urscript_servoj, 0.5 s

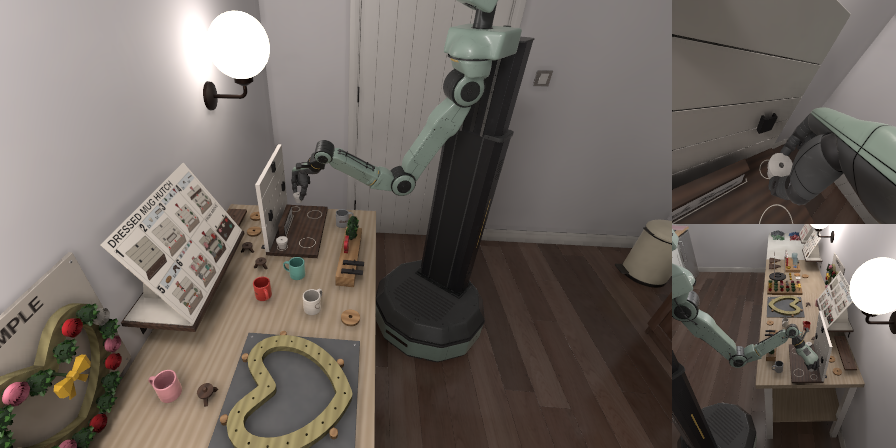R joints 40 22 99 -28 -93 60, 498 -452 109, 20 -4 -98, -25 -97 -1, 22, tips 19 28 149, 20 83 150, 8 54 75, -13 51 68. Torso joints 618. Base. Camera 1325 604 896, -58 -58 -58, -71 71 -1
servoj([0.6937, 0.3806, 1.7310, -0.4839, -1.6318, 1.0458])
rq_move(206)
set_thumb([0.019, 0.028, 0.149])
set_index([0.020, 0.083, 0.150])
set_middle([0.008, 0.054, 0.075])
set_ring([-0.013, 0.051, 0.068])
set_torso([0.618])
set_base([0.000, 0.000, 0.0000])

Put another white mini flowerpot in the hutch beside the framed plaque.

servoj([0.7074, 0.4069, 1.5555, -0.5316, -1.5377, 1.1935])
rq_move(239)
set_thumb([0.021, 0.041, 0.146])
set_index([0.022, 0.071, 0.147])
set_ring([-0.013, 0.052, 0.068])
set_base([0.000, 0.000, 0.0001])
